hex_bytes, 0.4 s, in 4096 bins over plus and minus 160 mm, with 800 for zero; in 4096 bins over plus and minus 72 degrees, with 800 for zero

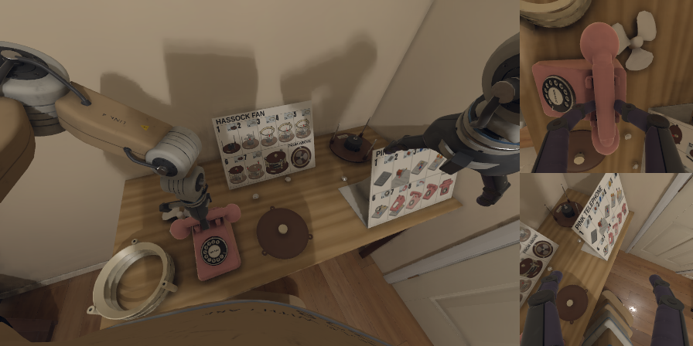R 297 240 204, 40 85 34, 64 0 -77, 126, tips 0 -74 146, 0 74 147. L -172 529 268, -7 99 15, -33 -16 93, 21, tips 0 18 144, 0 -20 146. Base. Camera 1460, 0 77 64, 100 0 0

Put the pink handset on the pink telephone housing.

8008008008008008000008008008008008008007FC7F88318007FE80EEFB8009798EB8005D49C0800800800
